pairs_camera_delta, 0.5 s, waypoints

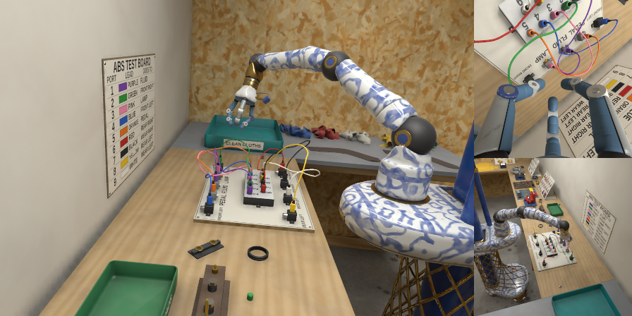R -1 -130 1331, -34 94 -6, -82 -32 -48, 30, tips 0 -23 147, 20 12 147, -20 12 147. Base. Camera 516, 8 -95 -31

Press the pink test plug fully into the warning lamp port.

position x=-43 y=+98 z=+10 rotation rx=+4.5 ry=-26.7 rz=+6.5 index index_x=+0 index_y=+0 index_z=+0 middle middle_x=+0 middle_y=+0 middle_z=+0
